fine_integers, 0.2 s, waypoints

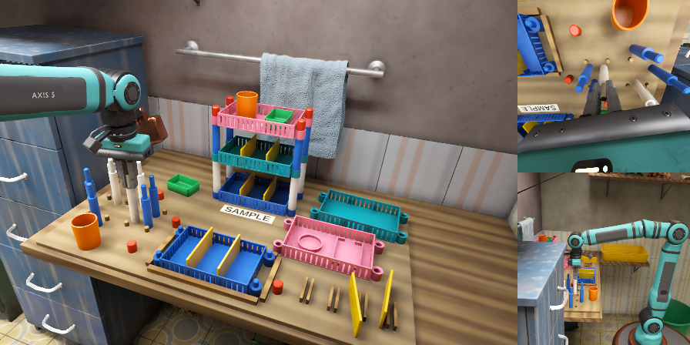R 546 117 132, 0 0 -100, -41 91 0, 11. Camera 111 -514 563, 75 46 -48, 55 -84 5
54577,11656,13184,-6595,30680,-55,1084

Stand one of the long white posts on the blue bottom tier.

52760,10761,16465,-6588,30665,-49,4
